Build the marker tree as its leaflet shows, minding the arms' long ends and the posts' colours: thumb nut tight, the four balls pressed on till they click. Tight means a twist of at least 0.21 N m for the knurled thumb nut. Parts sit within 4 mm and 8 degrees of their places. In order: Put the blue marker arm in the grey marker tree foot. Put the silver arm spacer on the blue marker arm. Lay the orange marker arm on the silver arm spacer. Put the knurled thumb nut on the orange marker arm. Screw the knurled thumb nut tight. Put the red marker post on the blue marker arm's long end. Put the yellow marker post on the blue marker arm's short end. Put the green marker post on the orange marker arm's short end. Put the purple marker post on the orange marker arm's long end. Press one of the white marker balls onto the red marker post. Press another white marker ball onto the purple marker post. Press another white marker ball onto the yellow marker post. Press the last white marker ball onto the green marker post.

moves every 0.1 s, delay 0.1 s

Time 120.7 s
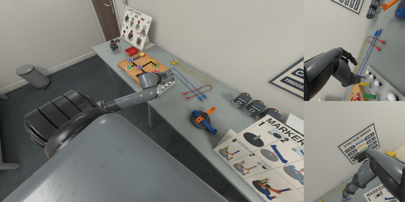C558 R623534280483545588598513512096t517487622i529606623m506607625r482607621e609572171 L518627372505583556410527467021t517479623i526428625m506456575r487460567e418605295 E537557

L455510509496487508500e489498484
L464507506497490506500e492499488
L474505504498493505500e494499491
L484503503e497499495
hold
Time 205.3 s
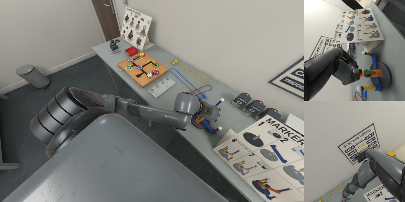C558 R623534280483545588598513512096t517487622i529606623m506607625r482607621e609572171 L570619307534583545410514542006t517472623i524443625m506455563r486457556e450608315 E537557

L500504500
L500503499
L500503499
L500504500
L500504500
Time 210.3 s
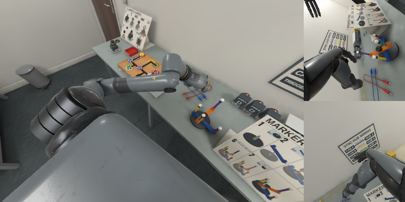C558 R623534280483545588598513512096t517487622i529606623m506607625r482607621e609572171 L557601337534582546410514542039t517492623i527417625m506456574r487460567e436593326 E537557

hold
hold
hold
hold
hold
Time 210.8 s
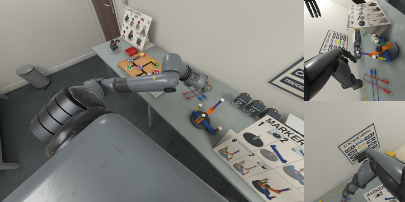C558 R623534280483545588598513512096t517487622i529606623m506607625r482607621e609572171 L557601337534582546410514542039t517492623i527417625m506456574r487460567e436593326 E537557

done
